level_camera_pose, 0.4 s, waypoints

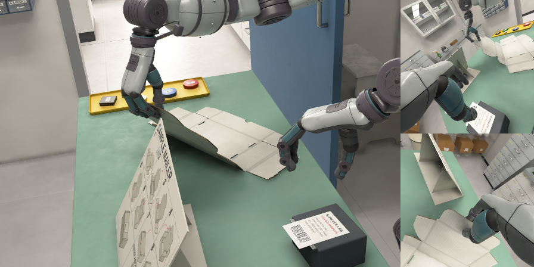R -173 617 1208, 25 94 24, -67 35 -66, 0, tips 22 48 152, 30 66 154, 7 66 155. L 177 602 880, -15 99 6, 93 16 -32, 74, tips 21 -11 153, 30 -105 155, 6 -105 154. Base. Camera 1675, -5 50 86, 100 9 0
R457654552525594524433535434000t500500500i500500500m500500500 L544650470485599506593516468074t500500500i500500500m500500500 B500500500

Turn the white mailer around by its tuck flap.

R443654556530594516417534456000t502522492i499486493m500490495
